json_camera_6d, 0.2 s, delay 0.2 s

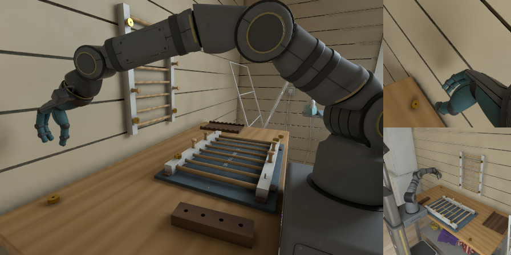R -322 27 442, -15 95 28, -95 -22 23, 31, tips 13 18 105, 20 61 106, 5 61 105. Base. Camera 309, 0 -97 -24
{"arm": {"position": [-0.322, 0.027, 0.442], "rotation": [-0.276, 0.233, -0.932, -0.949, -0.219, 0.227], "gripper": 0.031, "thumb": [0.013, 0.018, 0.105], "index": [0.020, 0.061, 0.106], "middle": [0.005, 0.061, 0.105]}, "base": [0.000, 0.000, 0.000]}

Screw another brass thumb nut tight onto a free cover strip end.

{"arm": {"position": [-0.341, 0.053, 0.450], "rotation": [-0.268, 0.234, -0.934, -0.951, -0.217, 0.219], "gripper": 0.033, "thumb": [0.012, 0.017, 0.104], "index": [0.020, 0.062, 0.106], "middle": [0.005, 0.062, 0.105]}, "base": [0.000, 0.000, 0.000]}
